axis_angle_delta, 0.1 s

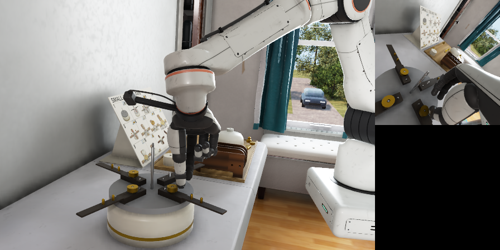R 552 194 136, 0 -5 -100, -3 -100 5, 26, tips 21 44 176, 34 91 178, 9 92 178, -14 58 94, -30 56 84. Base. Camera 479 927 432, 9 -97 -23, -99 -10 5

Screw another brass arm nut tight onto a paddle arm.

position: 0.9 2.2 -0.4; rotation: -0.35 0.93 -0.13 0.3; gripper: 2.9; thumb: -0.1 -0.3 0.1; middle: 0.0 0.0 0.0; ring: 0.0 0.0 0.0; little: 0.0 0.0 0.0
base: 0.0 0.0 0.0
